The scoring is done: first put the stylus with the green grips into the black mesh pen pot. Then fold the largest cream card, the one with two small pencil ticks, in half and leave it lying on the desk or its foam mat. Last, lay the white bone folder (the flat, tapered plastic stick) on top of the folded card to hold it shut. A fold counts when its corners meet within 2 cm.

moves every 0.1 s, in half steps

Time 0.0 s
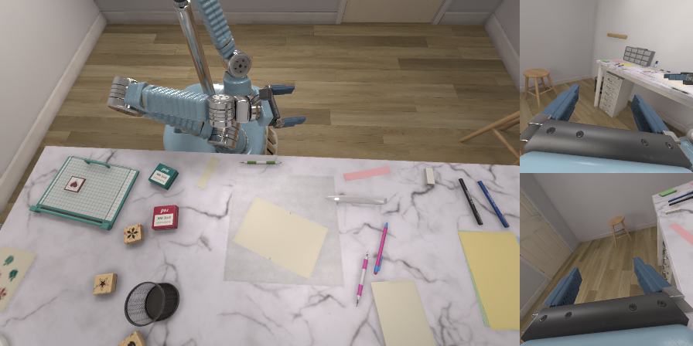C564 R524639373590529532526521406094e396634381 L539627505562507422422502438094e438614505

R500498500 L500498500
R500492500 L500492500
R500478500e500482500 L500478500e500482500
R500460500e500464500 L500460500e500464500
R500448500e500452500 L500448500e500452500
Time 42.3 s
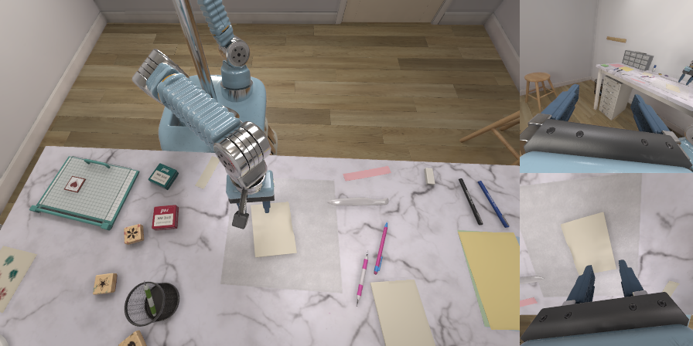C564 R493642295504599488400505500052e440600361 L539613505562507422422502438094e438599505

R538488509513570478500
R542490509515578474500
R544488509515582474500
R544488509517584474500
R544490509519584477500
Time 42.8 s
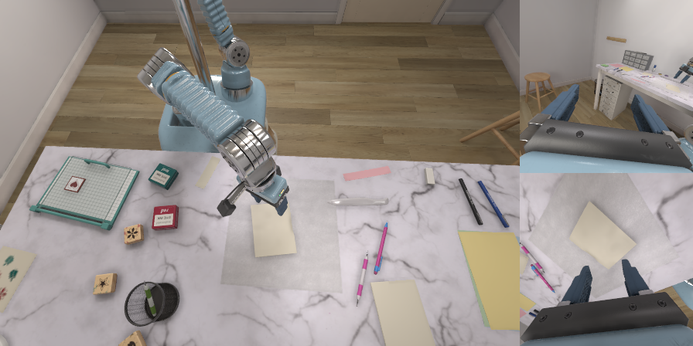C564 R503640297519598493424519562055e443599362 L539613505562507422422502438094e438599505

R544492509523584479500
R544494509525584479500
R542494509529582479500
R542496511531582477500
R542496509533580479500
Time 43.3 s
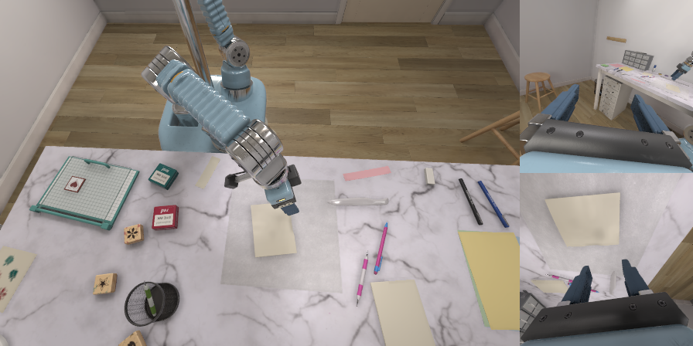C564 R514639299533594496488509599055e445599362 L539613505562507422422502438094e438599505

R542496509535580479500
R542496509537580479500
R542498509539580481500
R540498509541578483500
R540500507545576483500
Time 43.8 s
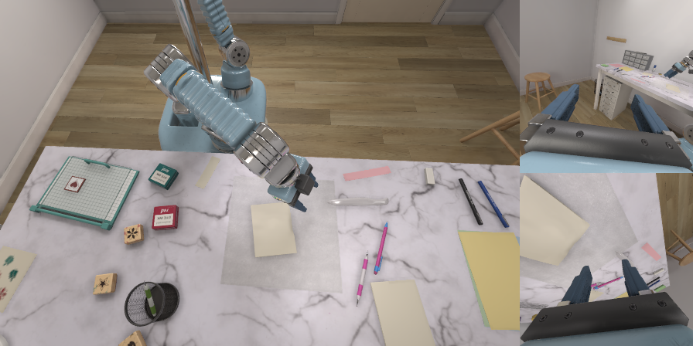C564 R524639301545589497547479586055e447598363 L539613505562507422422502438094e438599505

R540500509547576483500
R540502509549576483500
R540502509549574483500
R538502507549572483500
R538504507551572484500
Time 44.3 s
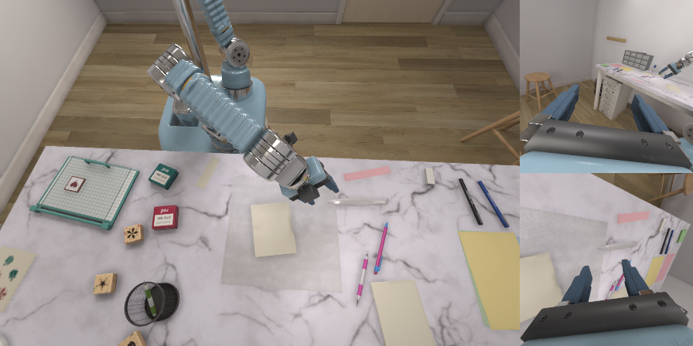C564 R534640303556583500580446527055e448598363 L539613505562507422422502438094e438599505

R538504507553572484500
R538506509554570486500
R538506507556568486500
R538506509556566486500
R536508507558566486500
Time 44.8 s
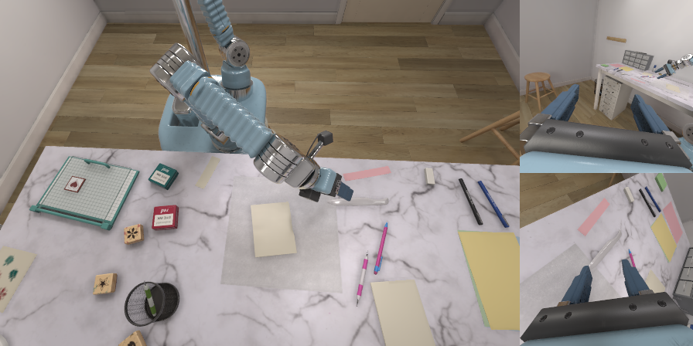C564 R545643305567574499562443446055e450598363 L539613505562507422422502438094e438599505

R536510509560566486500
R536510507560564486500
R536508507558562488500
R532508505554558488500
R526506505546548489500
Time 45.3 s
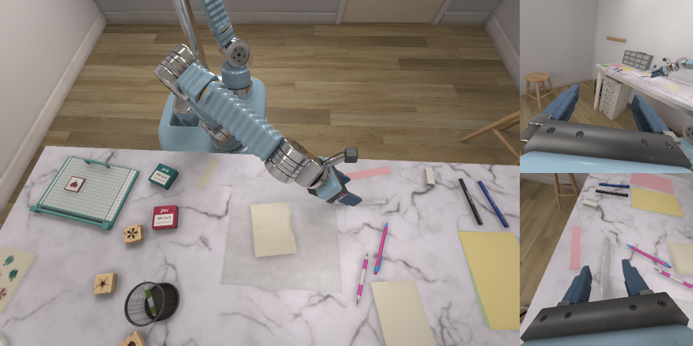C564 R554646306574567496515479403055e452598362 L539613505562507422422502438094e438599505

R520504503536540491500
R514502502526528493500
R510500502516518494500
R504498502508508498500
hold
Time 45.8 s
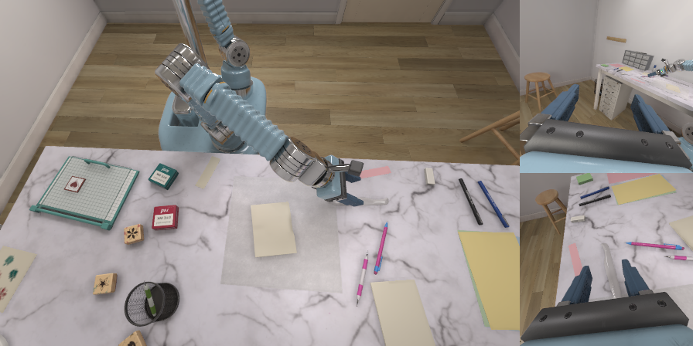C564 R558647307576564493492499400055e453598362 L539613505562507422422502438094e438599505

hold
hold
R508508498500498500497
R518522497
R528538495500498498500
R530544495500498498497
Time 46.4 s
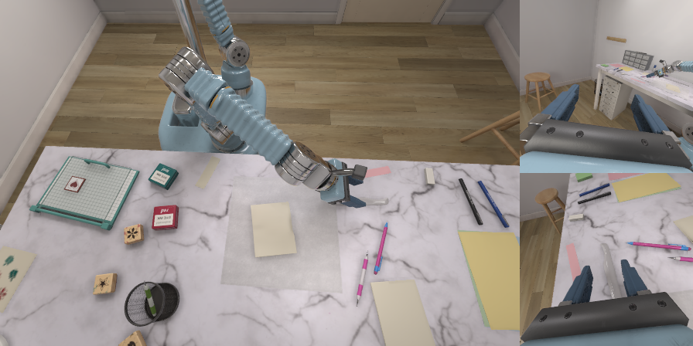C564 R561651306576564494493500400052e456598360 L539613505562507422422502438094e438599505

R522546497
R510538498500498500497
R500526498
R498516500498500500497
R498508500
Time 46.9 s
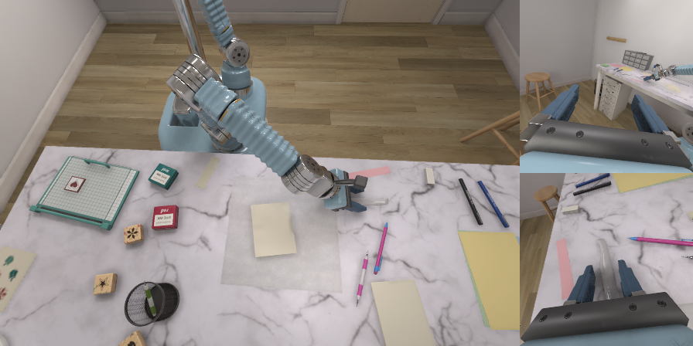C564 R564660305577564496494500400043e459600356 L539613505562507422422502438094e438599505

R498500502500500500497
hold
R498500500500500500497
hold
R498500500500500500497
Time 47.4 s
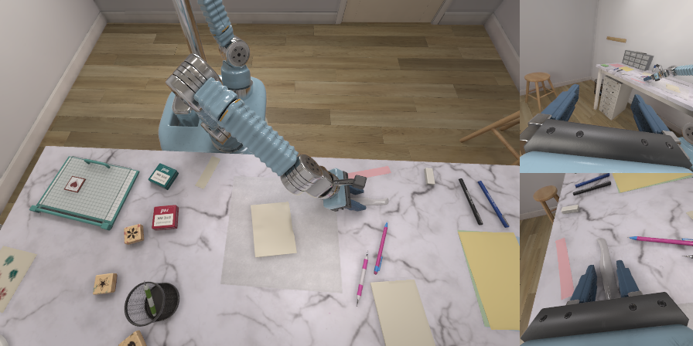C564 R564661305577564495494500400037e459600356 L539613505562507422422502438094e438599505

hold
R498500500500500502497
hold
R500500500500500500497
hold
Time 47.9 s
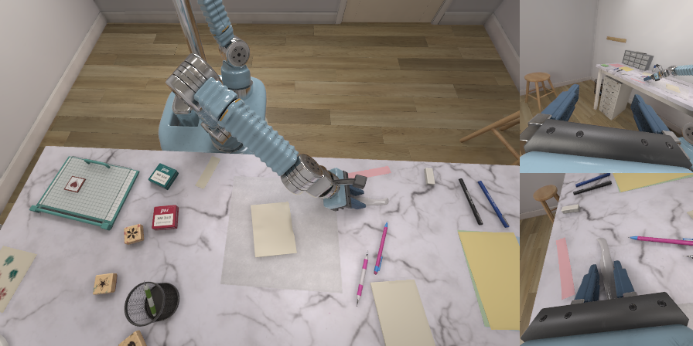C564 R564661306577564495494500400028e459600356 L539613505562507422422502438094e438599505

R498500498500500500497
hold
R500500500500500502497
hold
R500500500500500500497
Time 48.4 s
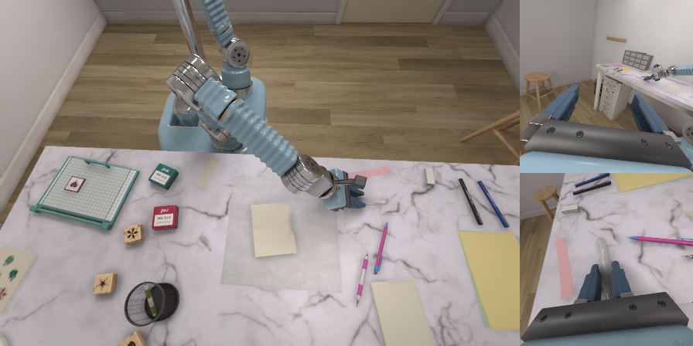C564 R564661305577564495494500400023e459600356 L539613505562507422422502438094e438599505

hold
hold
hold
R500482500
R498462500
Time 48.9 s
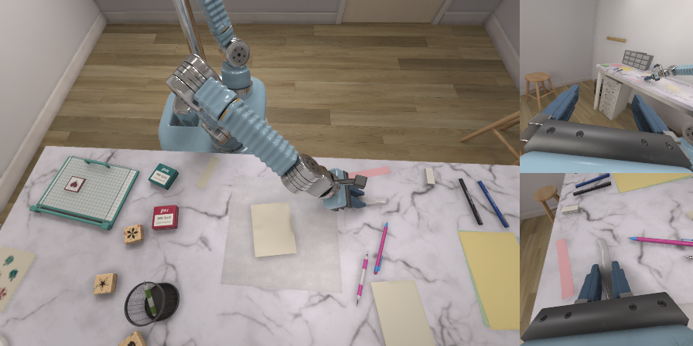C564 R564660305577564495494500400022e459600356 L539613505562507422422502438094e438599505

R492436498500504500500
R478426495500508500500
R449436482500522500500
R417458471500536500500
R395478463500546500500
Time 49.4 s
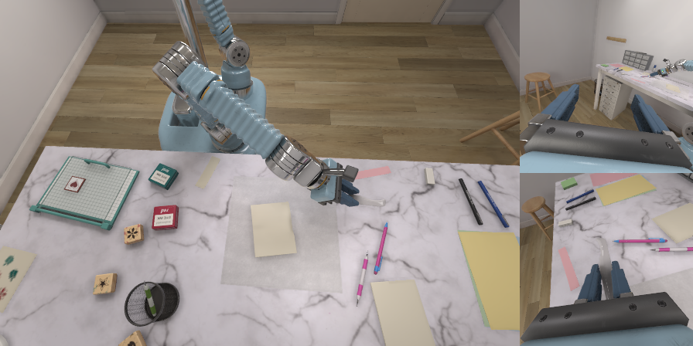C564 R552646301575564482476500403022e451597364 L539613505562507422422502438094e438599505

R389488463500550500500
R383496460500552500500
R381496460500552500500
R381496458500552500500
R383498460502550502500
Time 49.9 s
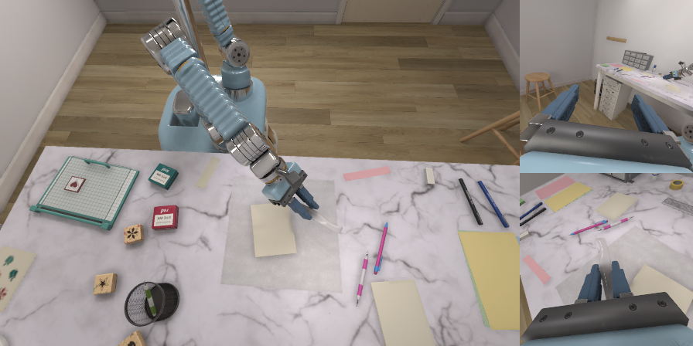C564 R527645293562563454441500420022e442595382 L539613505562507422422502438094e438599505

R389502461502548502500
R405510467500542502500e534494555
R439530478500528502500e535496533
R470548491500514502500
R494550498500504500500
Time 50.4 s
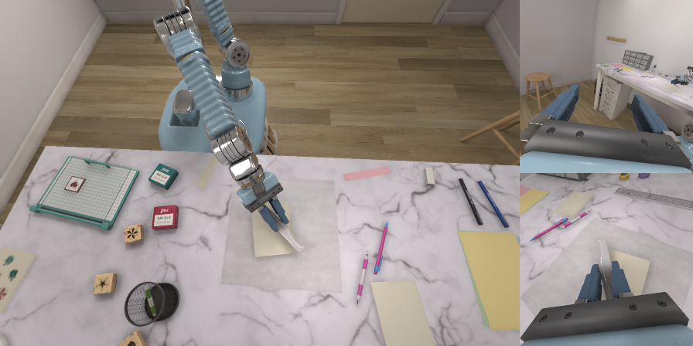C564 R507652286546564438420500440022e447594392 L539613505562507422422502438094e438599505

R500538500
R502530500
R504524500
R502516500
hold
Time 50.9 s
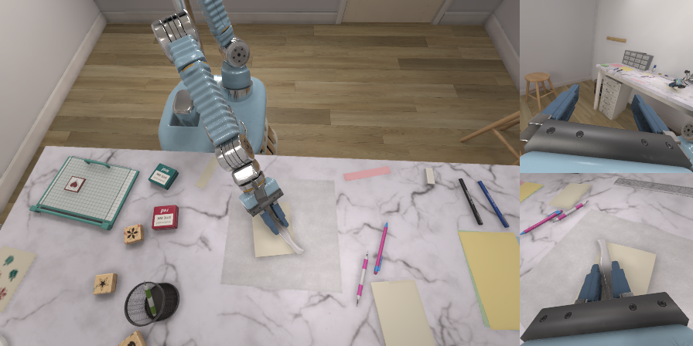C564 R508659286546564438420500441022e447594389 L539613505562507422422502438094e438599505

hold
hold
R500498500
R500500500500500500512
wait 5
R500494500
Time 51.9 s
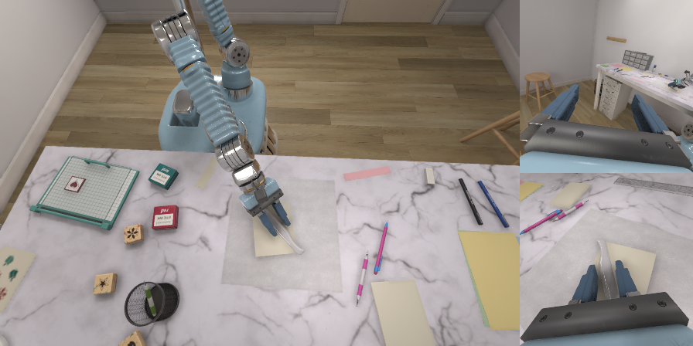C564 R508659286546564438420500441034e447594389 L539613505562507422422502438094e438599505

R500480500
R498464500
R496452502
R494446506500500500505
R490438516
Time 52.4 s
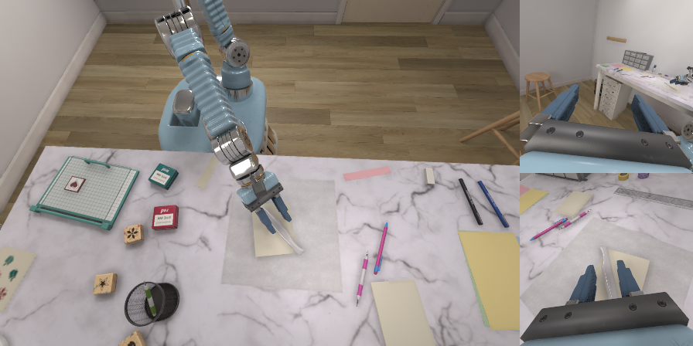C564 R507649287546564438419500441039e448594393 L539613505562507422422502438094e438599505

R483432526500500500508
R473426535
R469426539500500500503
R473438535
R481458525
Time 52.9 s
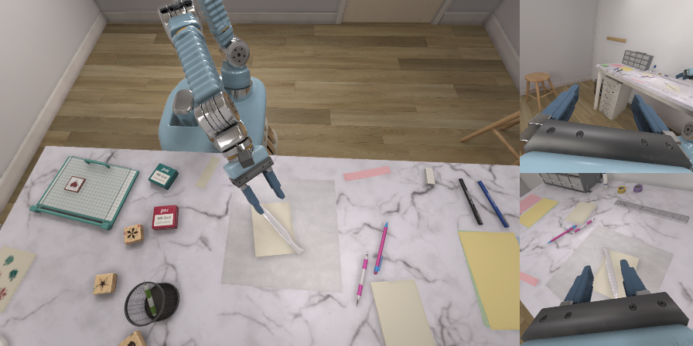C564 R501633295546564438420500441050e447596406 L539613505562507422422502438094e438599505

R490478512
hold
hold
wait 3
R498500498
hold
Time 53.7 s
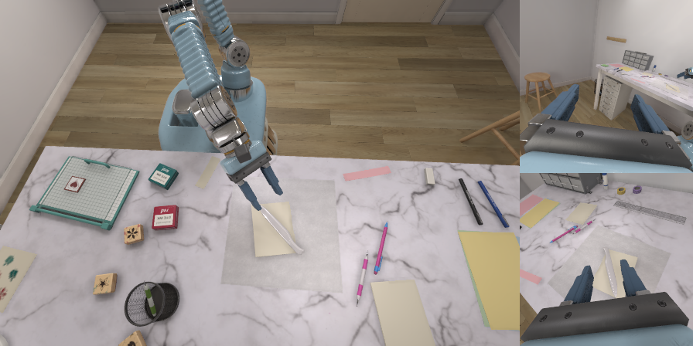C564 R500632296546564438420500441050e446596407 L539613505562507422422502438094e438599505

hold
hold
hold
hold
hold
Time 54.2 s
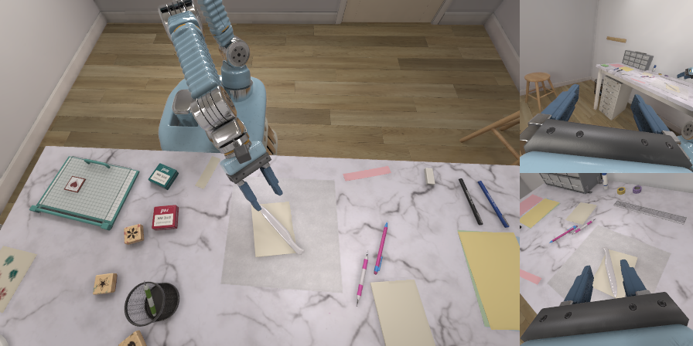C564 R500632296546564438420500441050e446596407 L539613505562507422422502438094e438599505

hold
hold
hold
hold
hold
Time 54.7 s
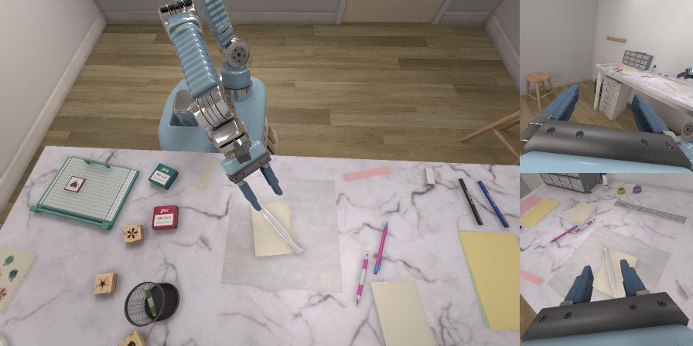C564 R500632296546564438420500441050e446596407 L539613505562507422422502438094e438599505

done
